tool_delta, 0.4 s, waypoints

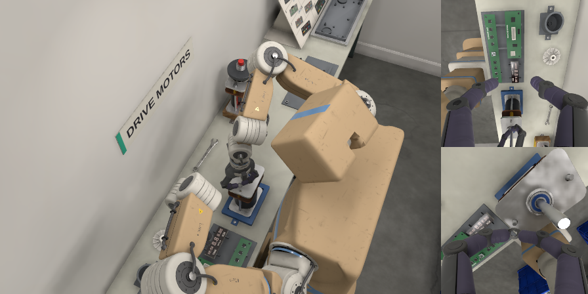R 19 1188 646, 0 100 0, 94 0 33, 10, tips 0 -14 130, 0 13 130. L -113 1072 429, 0 100 0, -90 0 44, 46, tips 0 31 146, 0 -31 146. Base. Camera 1388, -3 83 56, 100 4 0

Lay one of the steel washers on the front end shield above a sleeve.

R499501522501499500490t500502498i500496498 L500500500500500500501i500500500 B500500500
